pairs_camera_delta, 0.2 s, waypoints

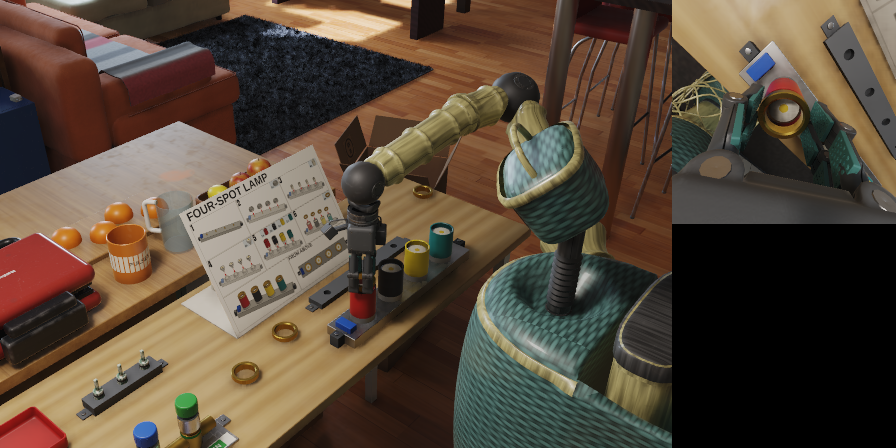R 56 113 1658, 1 84 54, 13 -54 83, 56. Base. Camera 1120, -1 -84 -54

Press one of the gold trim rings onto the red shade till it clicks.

position x=+1 y=+7 z=+4 grip=-10 | base forward=+0 left=+0 turn_left=+0.0
